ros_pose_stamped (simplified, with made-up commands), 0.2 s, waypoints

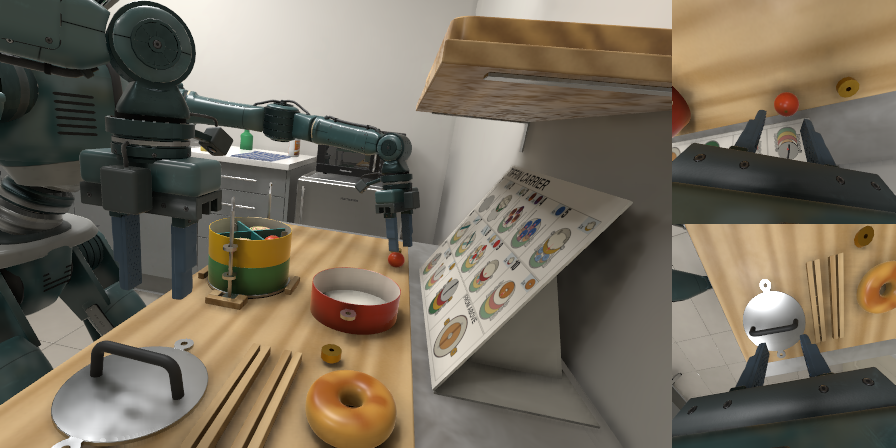R 434 -298 962, 1 1 -100, 100 1 1, 44. L 678 198 889, 21 -12 -97, 50 87 0, 49. Base. Camera 650 -600 1127, -14 96 -26, 98 18 11
right_pose: {position: {x: 0.4340, y: -0.2978, z: 0.9620}, orientation: {x: 0.705, y: 0.709, z: 0.004, w: 0.000}}
right_gripper: {position: 0.0443}
left_pose: {position: {x: 0.6783, y: 0.1984, z: 0.8891}, orientation: {x: 0.257, y: 0.959, z: -0.031, w: 0.120}}
left_gripper: {position: 0.0492}
base: {forward: 0.0000, left: 0.0000, turn_left: 0.000}

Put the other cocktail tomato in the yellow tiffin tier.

right_pose: {position: {x: 0.4342, y: -0.2978, z: 0.9618}, orientation: {x: 0.705, y: 0.709, z: 0.004, w: 0.000}}
left_pose: {position: {x: 0.6783, y: 0.1979, z: 0.8692}, orientation: {x: 0.261, y: 0.958, z: -0.027, w: 0.116}}
base: {forward: 0.0002, left: 0.0000, turn_left: 0.000}
